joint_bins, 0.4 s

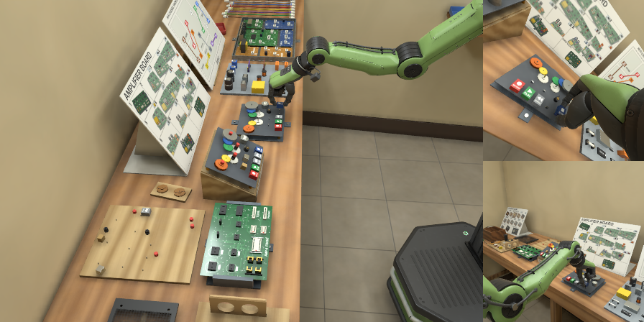R joints 37 14 66 -68 6, 670 -325 54, -3 -13 -99, 97 -23 0, 8, tips 15 31 125, 15 66 126, 6 44 74, -10 40 66. Torso joints 714. Base. Camera 930 954 894, -7 -76 -64, -99 12 -2

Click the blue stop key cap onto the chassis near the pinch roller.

130 128 122 132 126 0 129 137 125 129 120 126 128 128 124 128 128 125 128 128 128 128
